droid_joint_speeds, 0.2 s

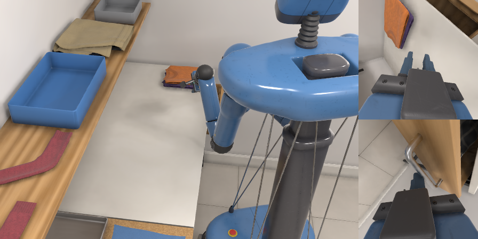R joints -22 12 85 14 -61 -113, 581 36 665, 46 41 -79, 58 53 62, 0. L joints 8 6 136 4 -102 -94, 523 265 890, 65 3 -76, -76 -3 -65, 30. Torso joints 525. Base. Camera -1208 735 2083, 77 -18 -62, -21 -98 2

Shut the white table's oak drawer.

[-0.14, 0.16, -0.22, -0.08, 0.09, 0.14, 1.00, 0.00, 0.00, 0.00, 0.00, 0.00, 0.00, 0.68, 0.000, 0.000, 0.000, 0.00]
